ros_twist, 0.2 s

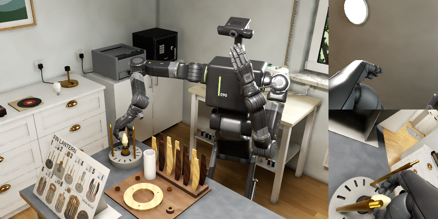R 362 -485 981, -10 2 -99, 59 -81 -7, 29, tips 15 25 125, 23 70 125, 7 69 125, -10 40 66, -21 39 60. L 221 38 1453, -58 -62 53, -64 -4 -76, 96, tips 15 12 123, 21 -106 124, 4 -106 125, -13 -107 122, -28 -104 102. Base. Camera 1669 294 1885, -83 -35 -44, -39 92 0

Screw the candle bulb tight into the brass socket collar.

right_twist: {linear: {x: 0.000, y: 0.000, z: 0.000}, angular: {x: 0.00, y: 0.00, z: 0.00}}
right_gripper: {position: 0.012}
right_thumb: {thumb_x: 0.000, thumb_y: 0.015, thumb_z: -0.006}
right_index: {index_x: 0.000, index_y: -0.006, index_z: 0.000}
right_middle: {middle_x: 0.000, middle_y: -0.006, middle_z: 0.000}
right_ring: {ring_x: 0.000, ring_y: 0.000, ring_z: 0.000}
right_little: {little_x: 0.000, little_y: 0.000, little_z: 0.000}
left_twist: {linear: {x: 0.000, y: 0.000, z: 0.000}, angular: {x: 0.00, y: 0.00, z: 0.00}}
left_gripper: {position: 0.096}
left_thumb: {thumb_x: 0.000, thumb_y: 0.000, thumb_z: 0.000}
left_index: {index_x: 0.000, index_y: 0.000, index_z: 0.000}
left_middle: {middle_x: 0.000, middle_y: 0.000, middle_z: 0.000}
left_ring: {ring_x: 0.000, ring_y: 0.000, ring_z: 0.000}
left_little: {little_x: 0.000, little_y: 0.000, little_z: 0.000}
cmd_vel: {linear: {x: 0.000, y: 0.000}, angular: {z: 0.00}}
